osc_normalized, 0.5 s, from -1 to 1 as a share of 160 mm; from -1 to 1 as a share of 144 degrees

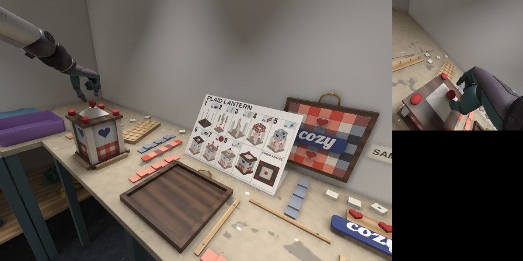R 502 449 274, 15 7 -99, 90 40 16, 26, tips 15 18 124, 15 76 125, 6 43 70, -10 40 61, -22 39 55. Base. Camera 265 -339 466, 67 62 -41, 69 -72 4

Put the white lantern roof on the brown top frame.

[0.001, -0.002, 0.177, 0.000, 0.000, 0.000, 0.46, 0.000, 0.000, 0.000, 0.000, 0.000, 0.000, 0.000, 0.006, 0.012, 0.001, -0.006, 0.017, 0.001, 0.001, 0.019, 0.000, 0.000, 0.000]
